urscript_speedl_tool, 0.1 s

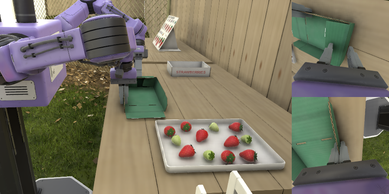R -76 350 821, 1 100 0, -99 1 -13, 5. L -27 302 1002, 5 91 -40, -12 41 91, 44. Camera 364, 1 38 93, 100 -3 0

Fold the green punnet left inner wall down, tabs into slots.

speedl(in_tool([0.000, 0.000, 0.000, 0.00, 0.00, 0.00]), a=5) # right
rq_move(255) # right
speedl(in_tool([0.003, 0.008, 0.006, 0.00, 0.00, 0.00]), a=5) # left
rq_move(137) # left
